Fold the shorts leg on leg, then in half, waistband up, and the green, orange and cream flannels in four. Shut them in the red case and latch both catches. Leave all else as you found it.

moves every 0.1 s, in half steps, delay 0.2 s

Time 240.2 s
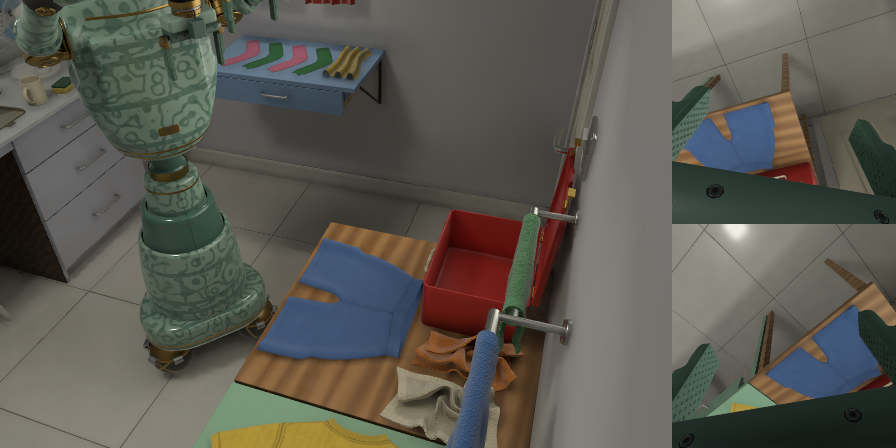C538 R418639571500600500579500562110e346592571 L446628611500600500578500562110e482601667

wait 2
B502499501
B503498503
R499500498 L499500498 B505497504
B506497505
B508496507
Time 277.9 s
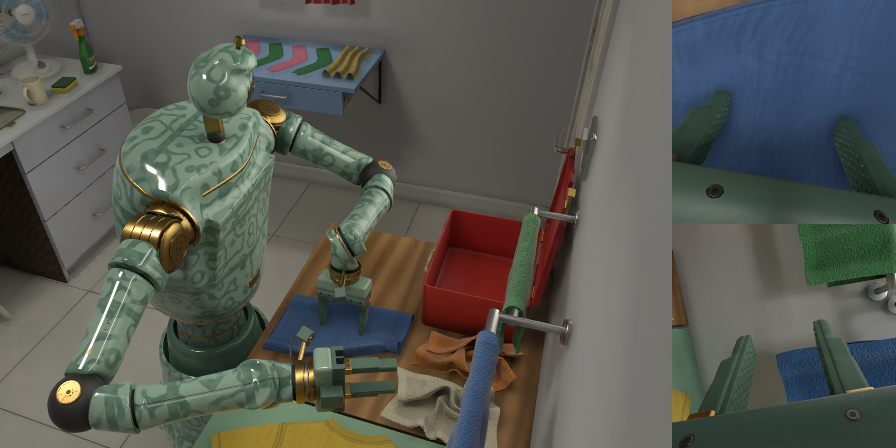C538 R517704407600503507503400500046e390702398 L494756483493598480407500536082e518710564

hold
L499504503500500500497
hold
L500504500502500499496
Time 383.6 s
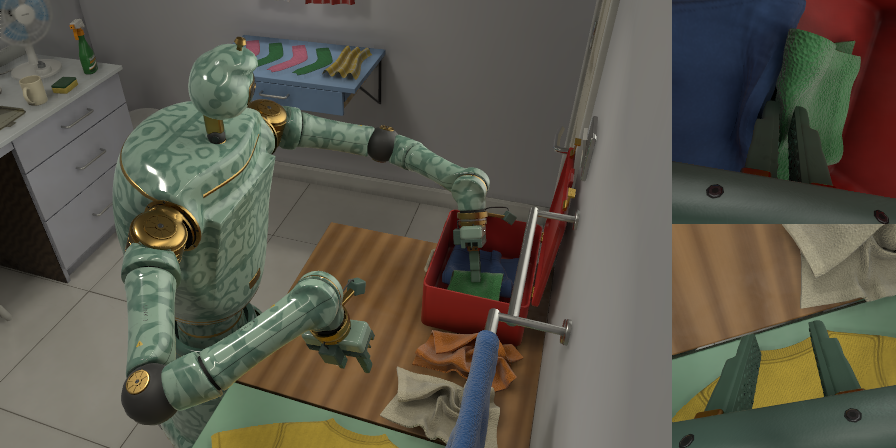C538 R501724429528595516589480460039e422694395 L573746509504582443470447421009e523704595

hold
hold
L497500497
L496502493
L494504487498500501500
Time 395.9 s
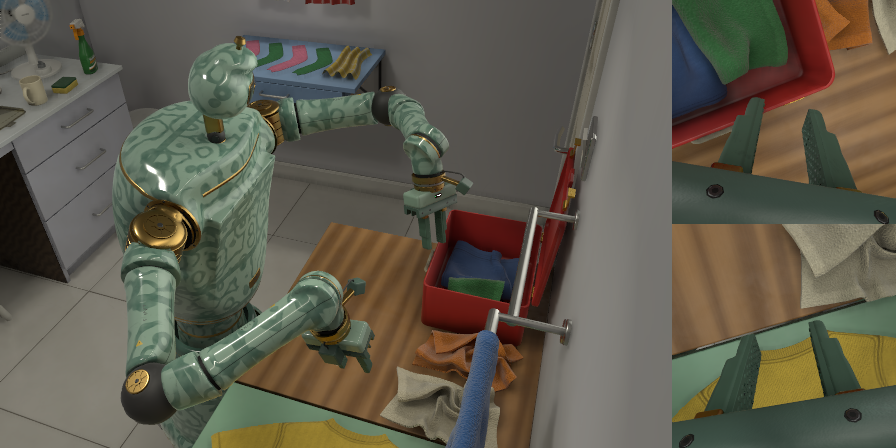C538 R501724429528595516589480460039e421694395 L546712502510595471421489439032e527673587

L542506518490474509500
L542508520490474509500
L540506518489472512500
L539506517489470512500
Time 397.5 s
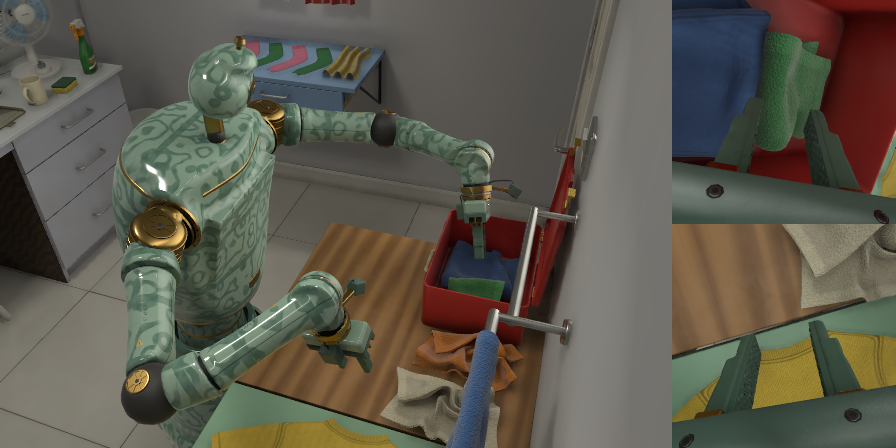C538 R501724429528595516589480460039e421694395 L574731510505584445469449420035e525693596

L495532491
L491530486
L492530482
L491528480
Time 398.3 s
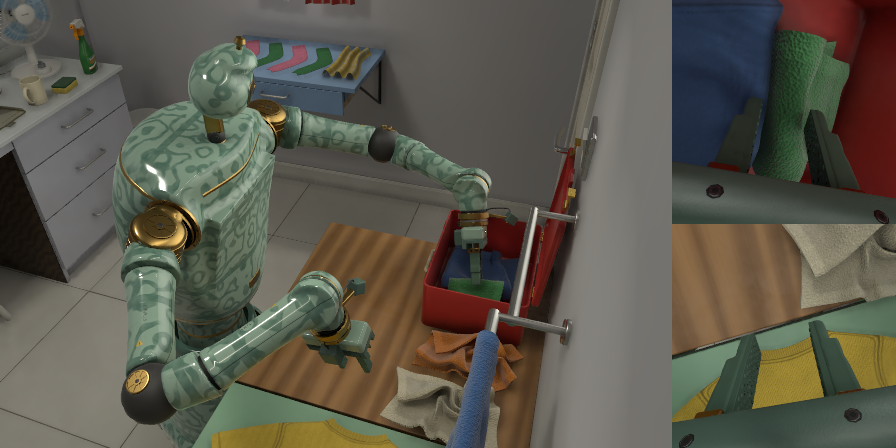C538 R501724429528595516589480460039e421694395 L572745504503582442470446422035e524702592

hold
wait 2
L498496501500500500494
L497496499500500500489
L499494498
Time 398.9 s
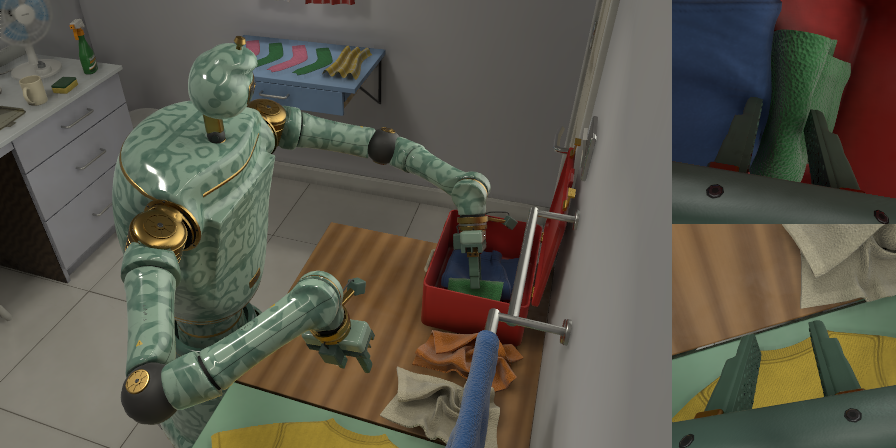C538 R501724429528595516589480460039e421694395 L572746503503582442470446422035e524703591

hold
L498496501
L498498501497500499492
hold
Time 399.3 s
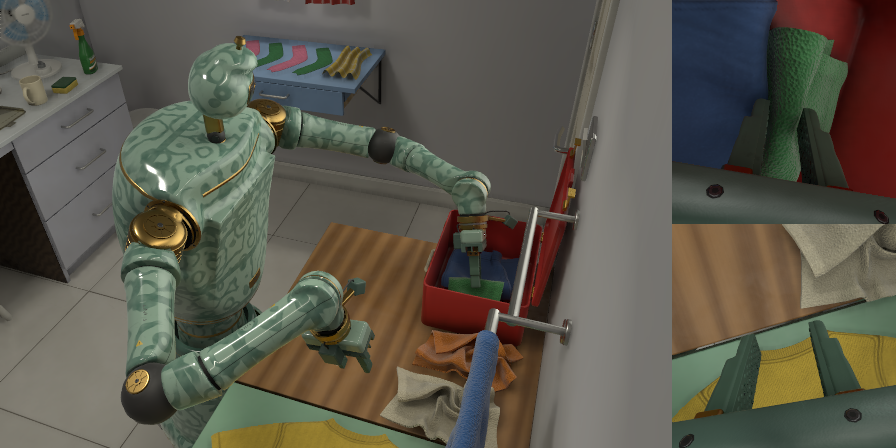C538 R501724429528595516589480460039e421694395 L572745503503582442470446422024e524703591

L500498500500500500500
hold
L498498501500500500493
hold
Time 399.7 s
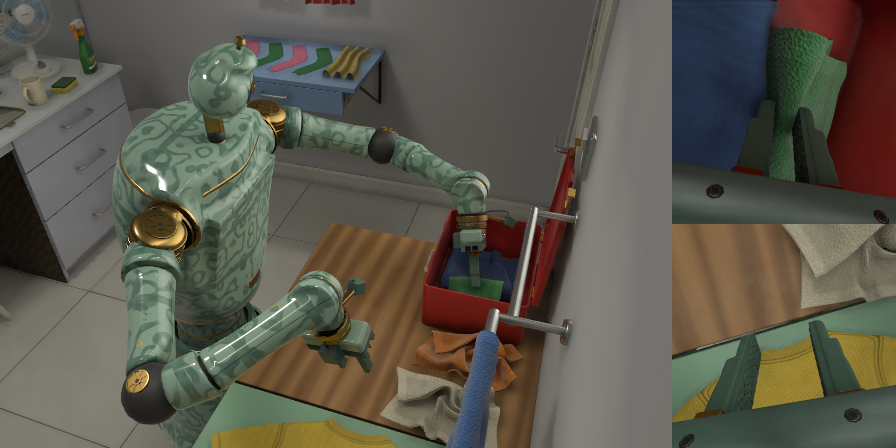C538 R501724429528595516589480460039e421694395 L572745503504581442470445422016e524703591

hold
hold
L498498501500500500494
L498498501500500500494
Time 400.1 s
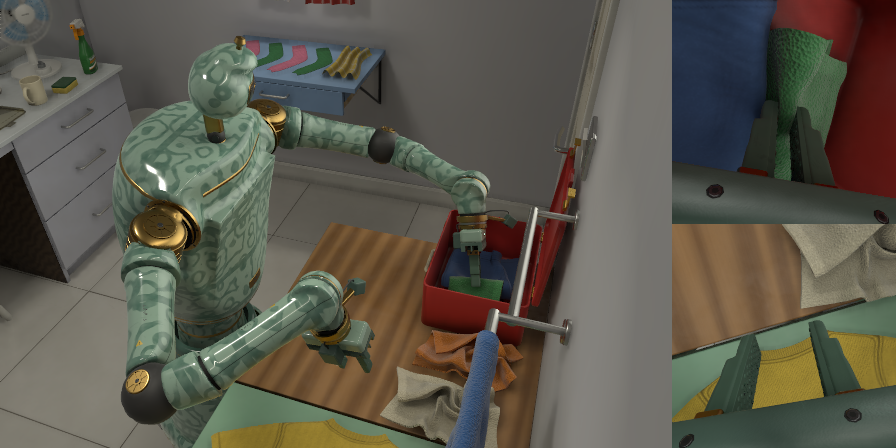C538 R501724429528595516589480460039e421694395 L572745503504581442470445422012e524703592

L500500500500500500495
L500500500500500500495
L498498501500500500495
L498498501
hold
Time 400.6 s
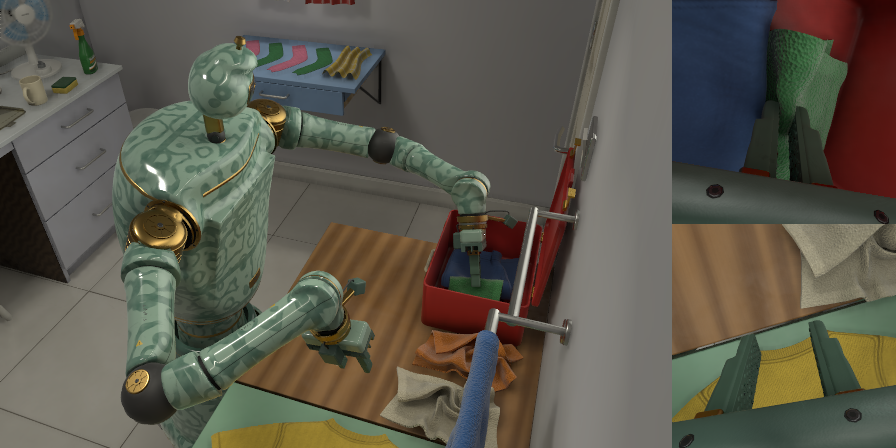C538 R501724429528595516589480460039e421694395 L572745503504581442470445422010e524703591

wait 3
L499492498504500499500
L499486498508500497500
L497480497509500495500
L494472496511500494500
L494464496513500496500
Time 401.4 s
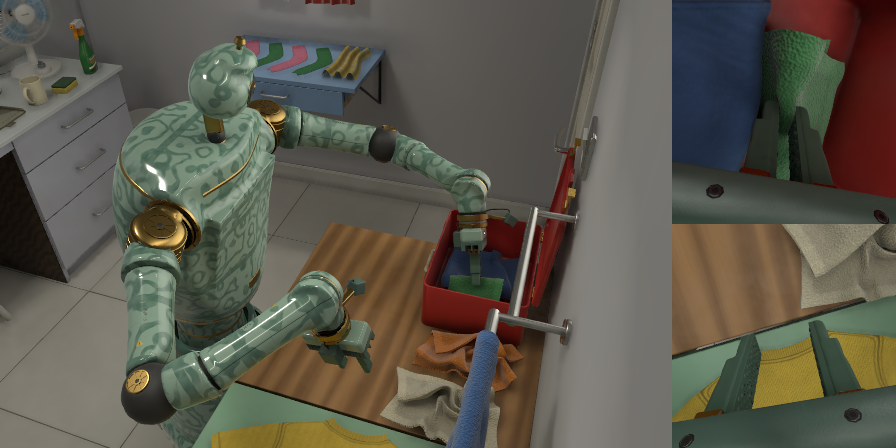C538 R501724429528595516589480460039e421694395 L572743503505583445469449420010e524701591

L496460495513500496500
L496458493513502496500
L493456492515502495500
L489448491515500495500
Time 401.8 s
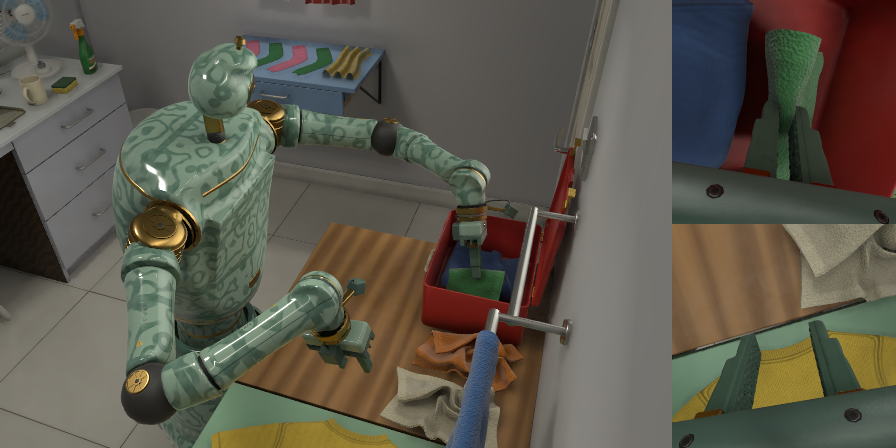C538 R501724429528595516589480460039e421694395 L571735501508588453467457416010e526695588

L484442489515500495500
L481438487515500493500
L481436487515500493500
L482446491515500495500
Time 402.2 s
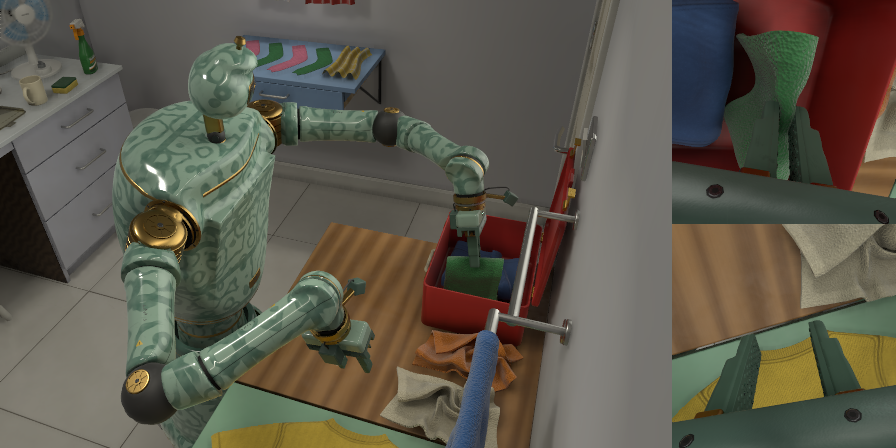C538 R501724429528595516589480460039e421694395 L568724499511592463466469412010e527685583

L487462494513500496500
L493480498
hold
hold
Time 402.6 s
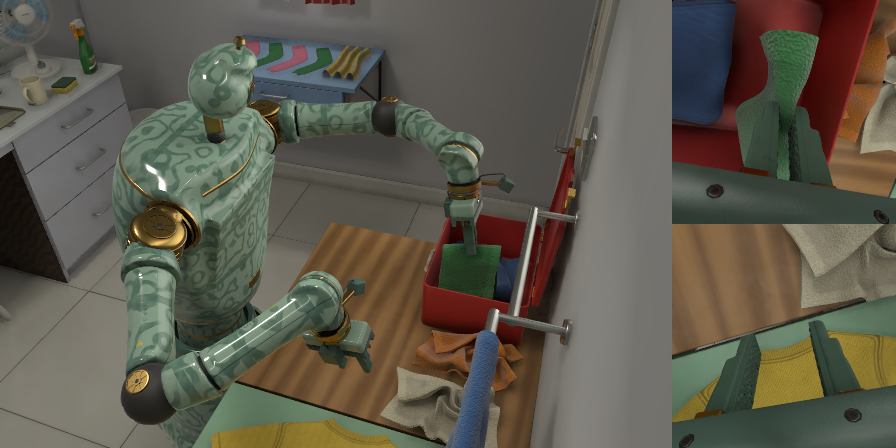C538 R501724429528595516589480460039e421694395 L565714497515595472465479409010e526675578

hold
hold
hold
hold
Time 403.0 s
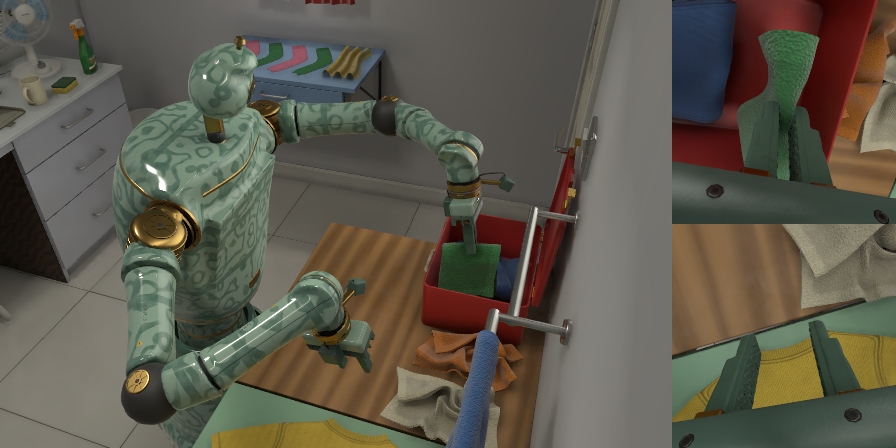C538 R501724429528595516589480460039e421694395 L565714497515595472465479409010e526675578

hold
hold
hold
hold
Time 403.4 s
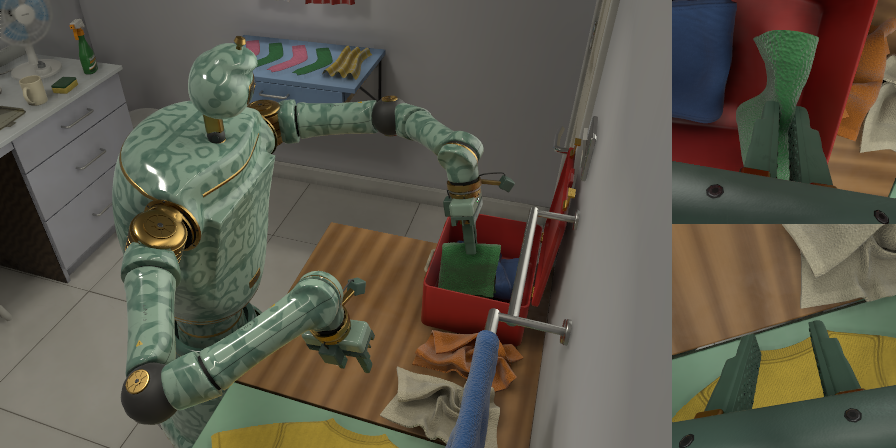C538 R501724429528595516589480460039e421694395 L565714497515595472465479409010e526675578

hold
hold
hold
hold
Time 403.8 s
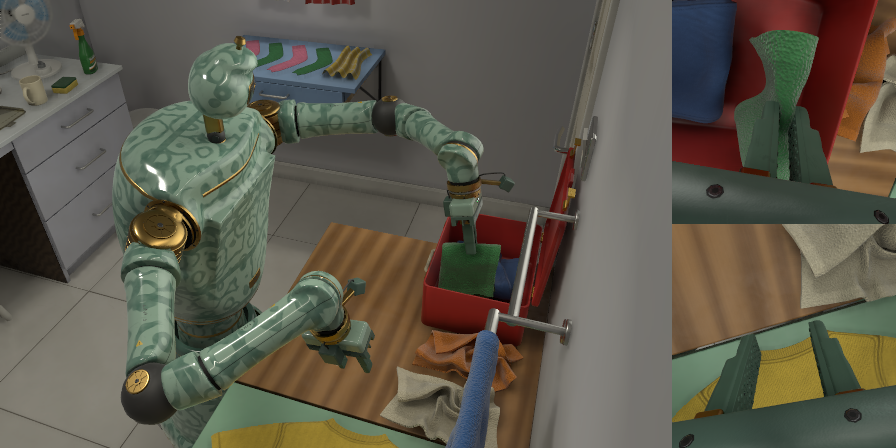C538 R501724429528595516589480460039e421694395 L565714497515595472465479409010e526675578

hold
hold
hold
hold
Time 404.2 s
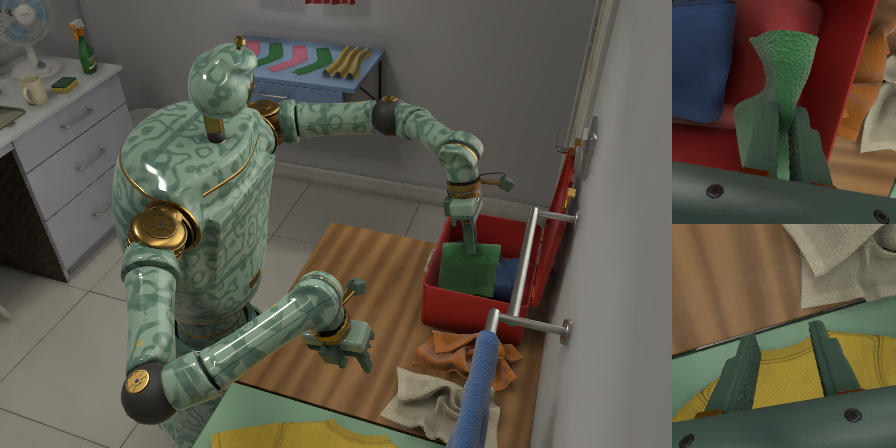C538 R501724429528595516589480460039e421694395 L565714497515595472465479409010e526675578

hold
hold
hold
hold
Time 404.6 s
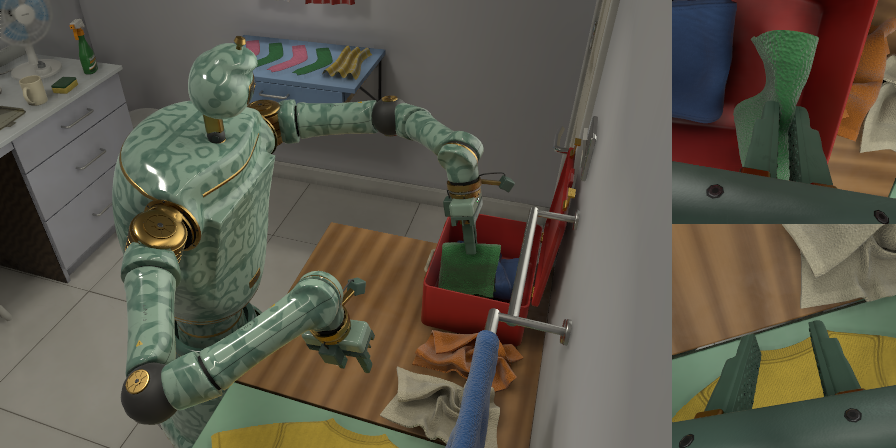C538 R501724429528595516589480460039e421694395 L565714497515595472465479409010e526675578

hold
hold
hold
hold
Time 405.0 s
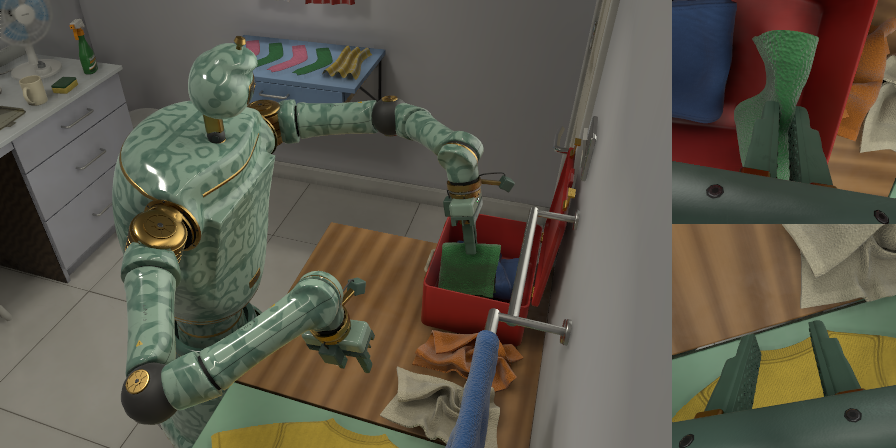C538 R501724429528595516589480460039e421694395 L565714497515595472465479409010e526675578

hold
hold
hold
L496480506504500499500
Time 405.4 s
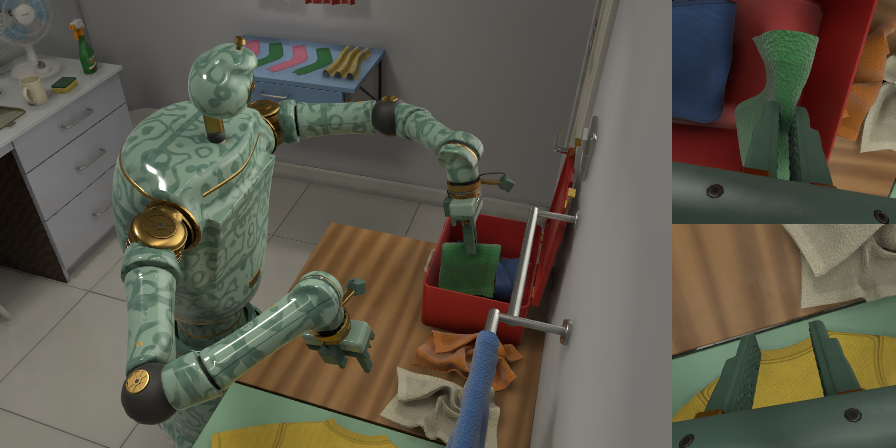C538 R501724429528595516589480460039e421694395 L565714497515595472465479409010e526675578

L493458511509500497500
L489436518511500494500
L485426526513500494500
L482434533513500496500
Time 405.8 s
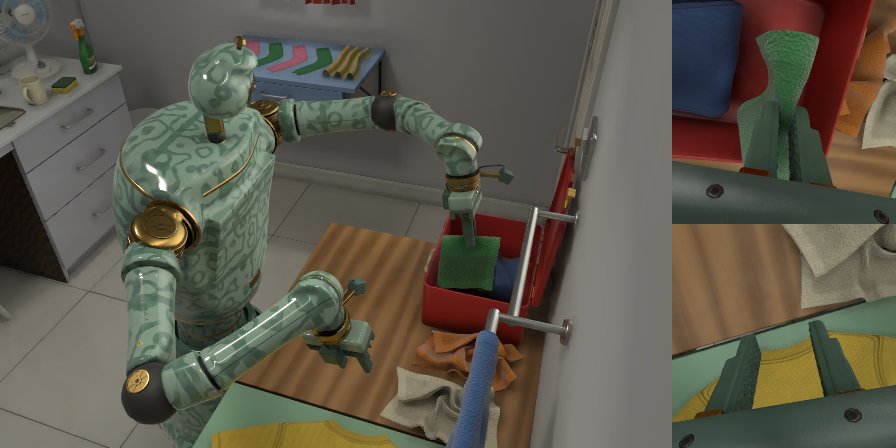C538 R501724429528595516589480460039e421694395 L564708499517596476464483408010e526671577

L478452537512500498500
L476476544509500497500
L474494555506500498500
L469506567504500499500e500510571
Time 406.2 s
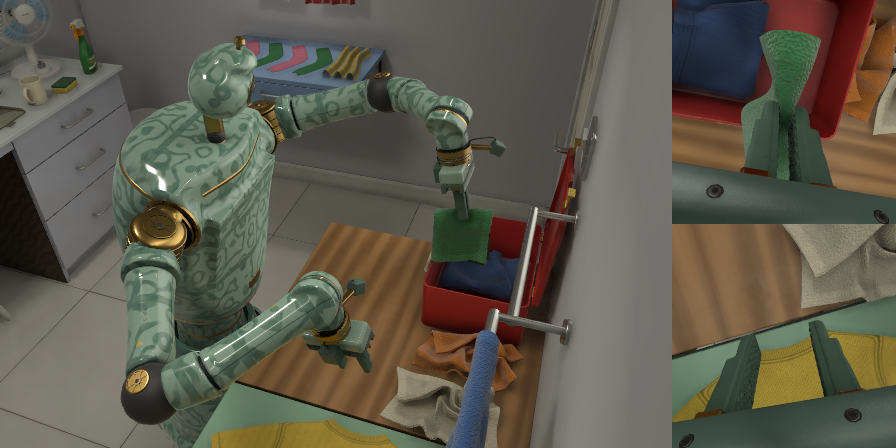C538 R501724429528595516589480460039e421694395 L560695506520597484464493407009e524660580

L464510577504500501500
L461514587504500501500
L459516593504500501500
L460518595504500501500
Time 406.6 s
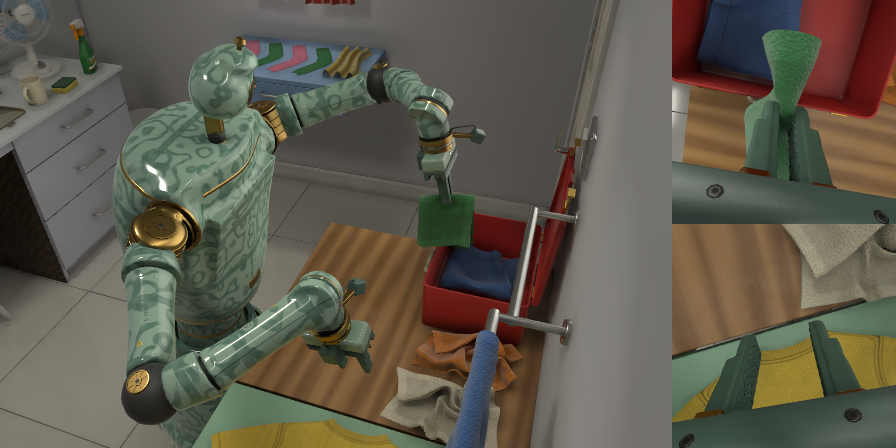C538 R501724429528595516589480460039e421694395 L553697522522597487464496407009e524661595

L463520592504500501500
L469522586504500501500
L474522580504500501500
L480526574
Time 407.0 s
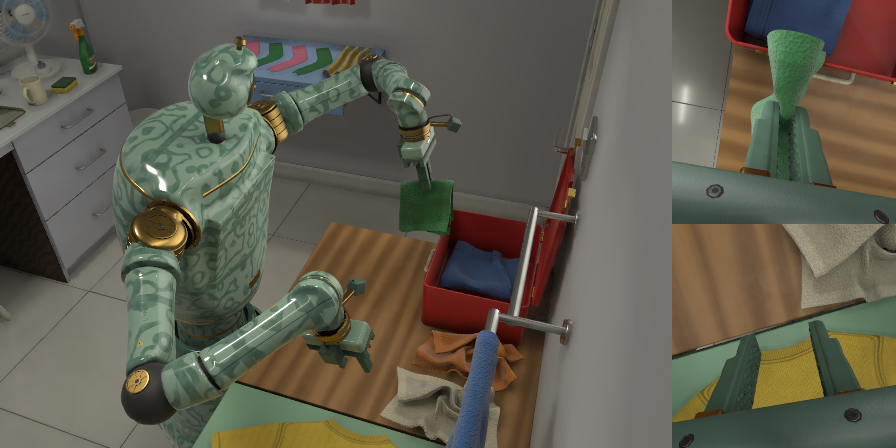C538 R501724429528595516589480460039e421694395 L545701542523597490464498407009e519664615

L484530573
L486534574
L488538573
L490544571
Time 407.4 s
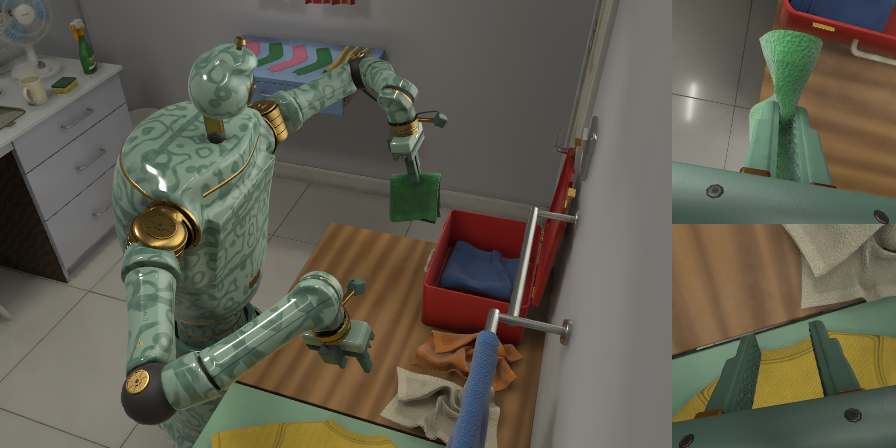C538 R501724429528595516589480460039e421694395 L541708559522597491464500407009e511669631

L490548566
L492550559
L494548551
L495548535
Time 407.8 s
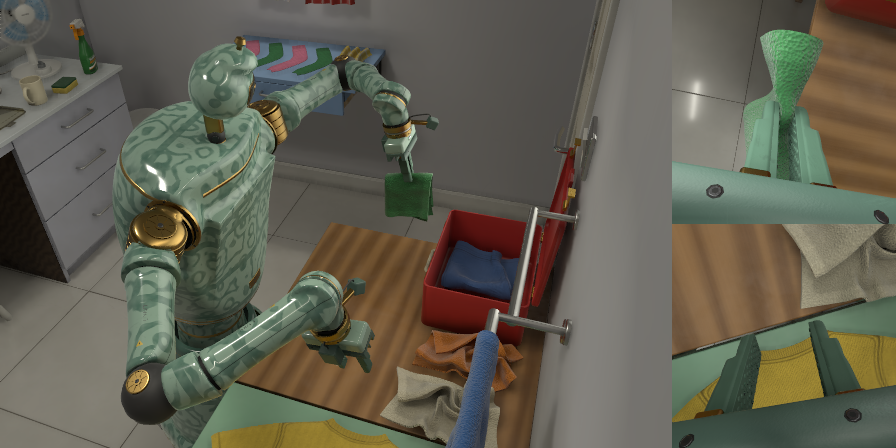C538 R501724429528595516589480460039e421694395 L539718574522597491464499407009e500675644

L497548522502500499500
L497550509507500496500
L495552497513500494500
L494554489517500494500
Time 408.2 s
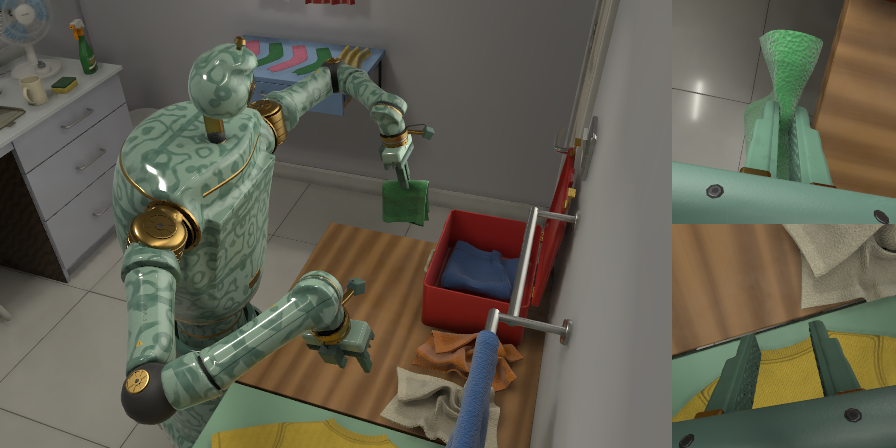C538 R501724429528595516589480460039e421694395 L538729581523597492464501407009e493679650

L495552485518500492500
L492544482518500492500
L489534480517500494500
L491524478517500494500e543500458
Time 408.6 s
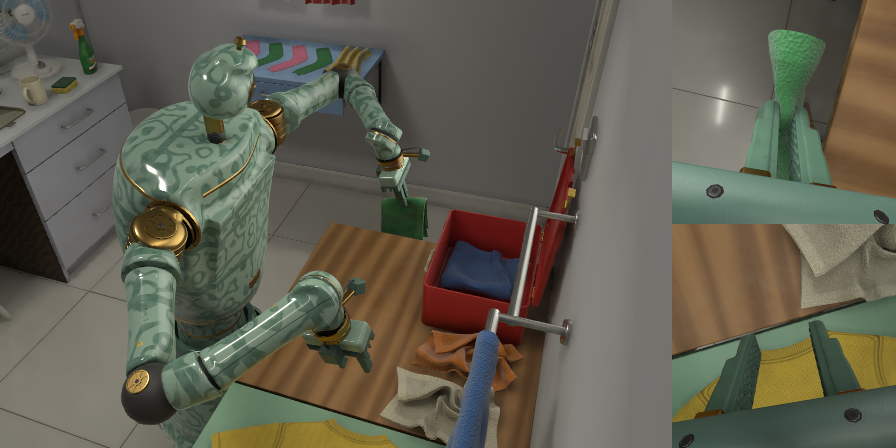C538 R501724429528595516589480460039e421694395 L537742578528596505464515408009e498682646

L489514472516500492500e546494453
L485510467516500492500
L483510461517500494500
L481508456517502494500e553490417
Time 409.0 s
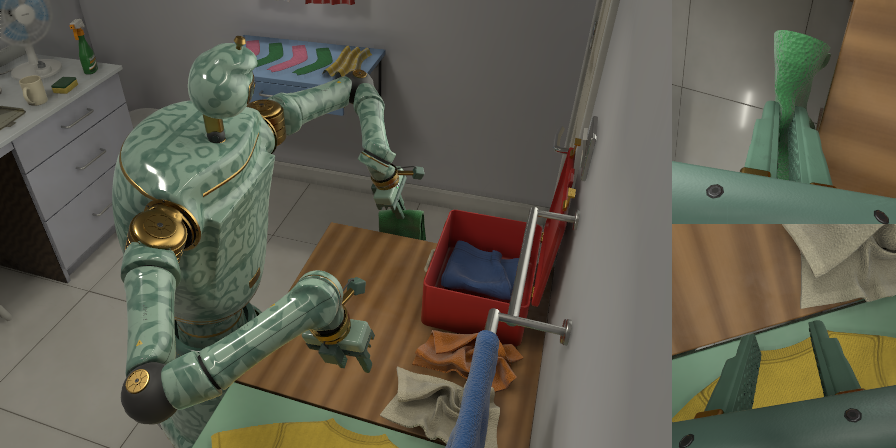C538 R501724429528595516589480460039e421694395 L535747573533593517466528410009e508683636

L481506454516502492500e550480410
L482504451516500492500e546474403
L480506452515500495500e537470395
L481506454515500495500e528470394
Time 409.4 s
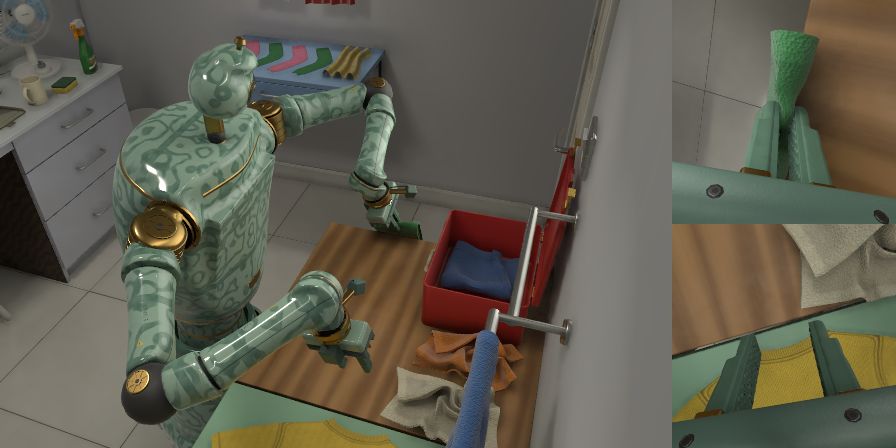C538 R501724429528595516589480460039e422694395 L531749563538588529467542415009e519680619

L481504456515500495500e519478399
L481504456513500496500e512486408
L481506456509500497500e505496418
L482506453509500497500
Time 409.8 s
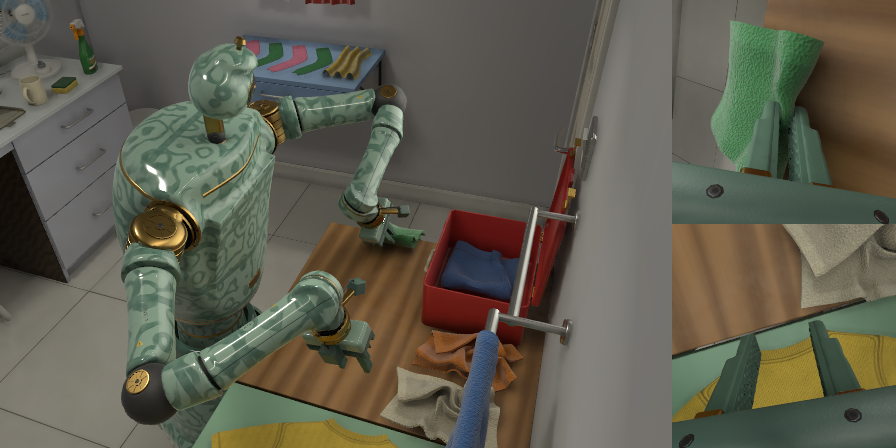C538 R501724429528595516589480460039e422694395 L527750553541582539469553421009e526675595

L481506454509500497500
L480506452509500497500
L482506458508500497500
L489502474
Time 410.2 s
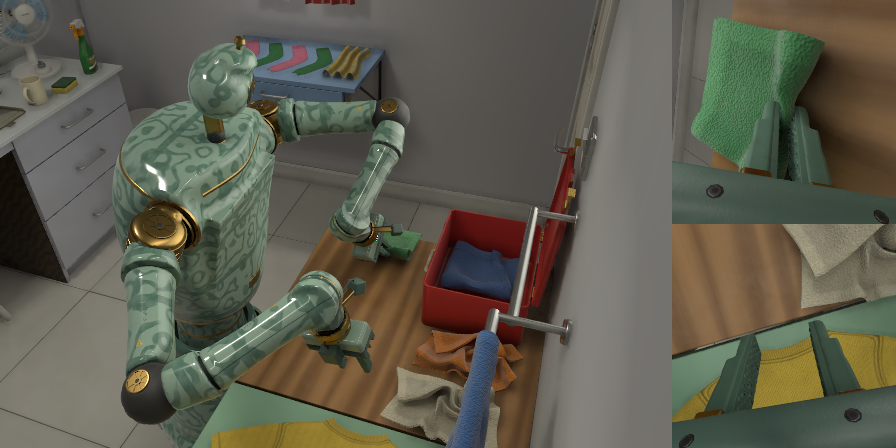C538 R501724429528595516589480460039e421694395 L523752542543578545471560425009e526675577

L496500493501500497500
hold
hold
hold
